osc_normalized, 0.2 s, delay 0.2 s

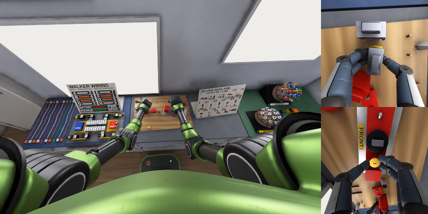R 579 -159 810, 0 1 -100, -99 12 0, 19, tips 0 -19 145, 12 16 147, -12 17 147. L 625 137 764, 6 34 -94, 98 -18 0, 13, tips 0 15 145, 12 -15 146, -12 -15 146. Base. Camera 100 -6 1703, 49 -4 -87, -8 -100 0

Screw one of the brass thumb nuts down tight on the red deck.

[-0.004, 0.000, -0.003, -0.006, 0.004, -0.628, 1.00, 0.000, 0.029, -0.014, 0.000, -0.023, -0.007, 0.000, -0.029, -0.008, 0.000, 0.000, 0.000, 0.000, 0.000, 0.000, 0.99, 0.000, 0.000, 0.000, 0.000, 0.000, 0.000, 0.000, 0.000, 0.000, 0.000, 0.000, 0.000]
